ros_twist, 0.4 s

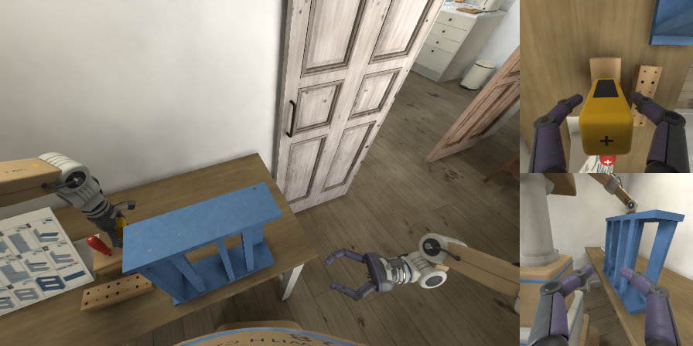R 250 -193 249, -1 100 1, 100 1 3, 39, tips 0 -27 146, 0 28 146. L 420 432 162, -1 0 -100, -92 -40 1, 73, tips 0 45 146, 0 -44 147. Base. Camera 94 -3 813, 66 -2 -75, -4 -100 0

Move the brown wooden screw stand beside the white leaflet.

right_twist: {linear: {x: 0.000, y: 0.000, z: 0.000}, angular: {x: 0.00, y: 0.00, z: 0.00}}
right_gripper: {position: 0.039}
right_thumb: {thumb_x: 0.000, thumb_y: 0.000, thumb_z: 0.000}
right_index: {index_x: 0.000, index_y: 0.000, index_z: 0.000}
left_twist: {linear: {x: -0.005, y: -0.001, z: 0.189}, angular: {x: -0.02, y: 0.00, z: 0.00}}
left_gripper: {position: 0.084}
left_thumb: {thumb_x: 0.000, thumb_y: 0.000, thumb_z: 0.000}
left_index: {index_x: 0.000, index_y: 0.000, index_z: 0.000}
cmd_vel: {linear: {x: 0.000, y: 0.000}, angular: {z: 0.000}}
